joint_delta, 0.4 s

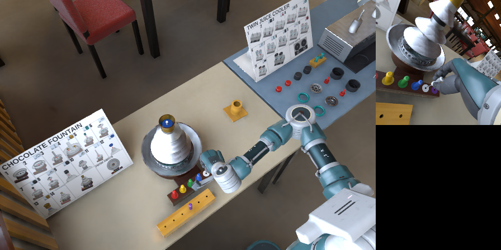R joints 83 26 -97 119 37 -99 108, 505 0 130, 14 -3 -99, 95 -27 14, 3, tips 15 38 125, 24 53 125, 6 60 126, -10 43 56, -22 42 51. Torso joints 606. Base. Camera 161 302 1222, 43 -28 -86, -59 -81 -3

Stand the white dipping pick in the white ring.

R497485487499484482507497t500514495i499496499m500489495r500500500l500500500 B500500500
